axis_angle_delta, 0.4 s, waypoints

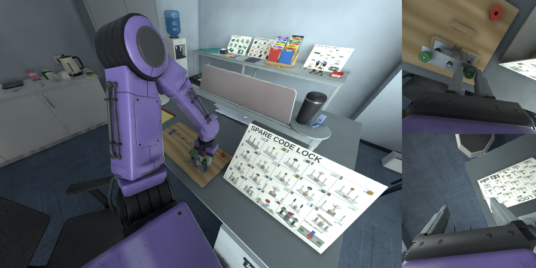R 461 -164 462, 0 0 -100, 0 100 0, 94. L 345 398 89, 0 0 -100, 42 -91 0, 28. Base. Head 56 42. Camera 97 70 627, 42 62 -67, 83 -56 0

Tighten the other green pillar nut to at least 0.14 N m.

right position: 0.0 -0.1 0.0; rotation: 0.85 0.39 0.34 0.1
left position: 0.0 -0.1 0.0; rotation: 0.00 0.00 1.00 53.3
base: 0.0 0.0 0.0
